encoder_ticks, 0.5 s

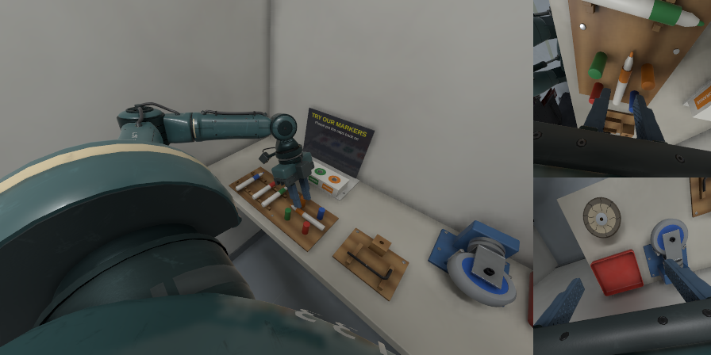R joints 115 37 -100 83 -71 98 -135, 508 -204 266, 0 0 -100, 0 100 0, 110. L joints 50 77 -58 111 101 -72 -57, 395 299 62, 4 -43 -90, 100 10 0, 32. Torso joints 348. Base. Head 51 41. Camera 82 66 477, 47 59 -66, 78 -62 0
3362,2470,909,2987,1244,3164,513,110,2621,2927,1390,3309,3200,1228,1402,32,348,0,0,2048,2632,2520

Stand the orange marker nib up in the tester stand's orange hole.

3362,2470,909,2988,1244,3164,513,110,2585,2883,1361,3304,3134,1277,1426,32,348,0,0,2048,2632,2519
